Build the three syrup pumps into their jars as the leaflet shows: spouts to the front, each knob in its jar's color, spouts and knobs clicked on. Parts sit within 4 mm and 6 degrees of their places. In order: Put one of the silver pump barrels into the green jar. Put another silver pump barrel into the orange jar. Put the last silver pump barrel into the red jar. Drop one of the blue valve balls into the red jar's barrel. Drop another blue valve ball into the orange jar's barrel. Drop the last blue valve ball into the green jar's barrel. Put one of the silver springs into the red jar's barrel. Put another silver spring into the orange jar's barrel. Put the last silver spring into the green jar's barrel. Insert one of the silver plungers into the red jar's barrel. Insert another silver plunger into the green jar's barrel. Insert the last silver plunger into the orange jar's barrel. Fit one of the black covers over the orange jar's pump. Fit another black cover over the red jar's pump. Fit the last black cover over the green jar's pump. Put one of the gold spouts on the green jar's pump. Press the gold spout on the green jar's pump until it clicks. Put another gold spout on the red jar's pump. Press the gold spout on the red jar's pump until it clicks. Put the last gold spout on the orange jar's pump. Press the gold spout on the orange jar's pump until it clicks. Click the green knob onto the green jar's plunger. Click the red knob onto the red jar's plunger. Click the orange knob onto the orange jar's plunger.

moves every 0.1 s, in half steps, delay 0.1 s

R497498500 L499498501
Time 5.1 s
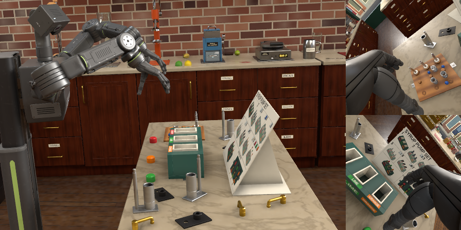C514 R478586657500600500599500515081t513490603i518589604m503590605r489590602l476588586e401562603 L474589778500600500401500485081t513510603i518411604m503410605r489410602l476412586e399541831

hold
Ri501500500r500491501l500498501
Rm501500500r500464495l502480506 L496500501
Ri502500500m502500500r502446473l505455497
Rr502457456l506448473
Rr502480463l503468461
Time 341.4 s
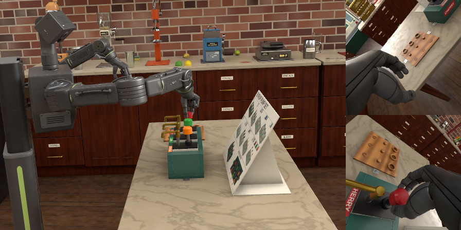C514 R510624713500600500536500593031t512517605i520561605m505560605r491535547l482535543e461580629 L431603815501600500404500526033t512483605i520438605m505438605r492466555l482467550e343591838

Rt500492500i500508500m500508500r500499503l500500502
Rt500494500l500499503
Rr500499506l501498503
Rl500499504
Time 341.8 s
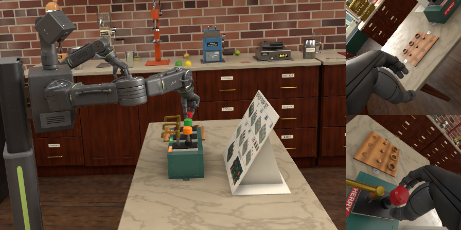C514 R510624713500600500536500593044t512511605i520567606m505567605r492534549l482534545e461580629 L431603815500600500404500526033t512483605i520438605m505438605r492466555l482467550e344591838

hold
Rr500500502l500500503
Rr500500502
hold
hold
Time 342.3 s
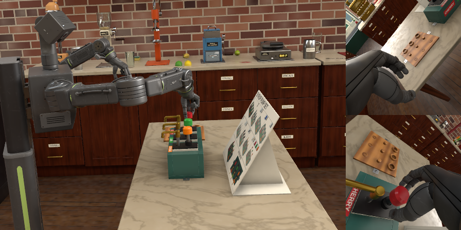C514 R510624713500600500536500593047t512509605i520569605m505569605r492534555l482533549e461580629 L431603815500600500404500526033t512483605i520438605m505438605r492466555l482467550e343591838

R496480496
R493458490500502500500e496476499
R482434470500506500500
R471422447500510500500
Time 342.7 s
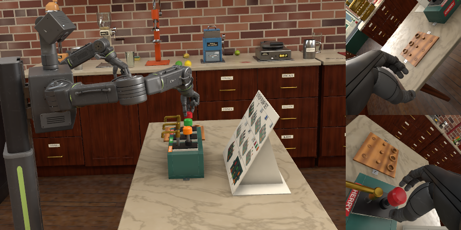C514 R509620712500600500537500593047t512509605i520569605m505569605r492534555l482533550e461578628 L431603815500600500404500526033t512483605i520438605m505438605r492466555l482467550e343591838

R458418424500514500500
R449420410499516501500
R447426404499516501500
R448434409499516501500
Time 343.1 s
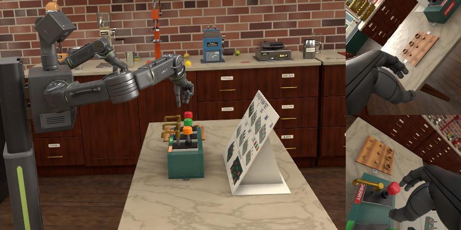C514 R503607700500600500544500590047t512509605i520569605m505569605r492534555l482533550e454574619 L431603815501600500404501526033t512483605i520438605m505438605r492466555l482467550e344591838

R456446426499514501500
R466460444499510501500
R479476467
hold
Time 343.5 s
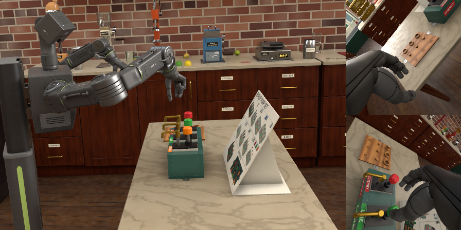C514 R496598688500600500551500586047t512509605i520569605m505569605r492534555l482533550e445573609 L431603815501600500404500526033t512483605i520438605m505438605r492466555l482467550e344591838

hold
hold
hold
R504506510500498500500
R514516526500496500500
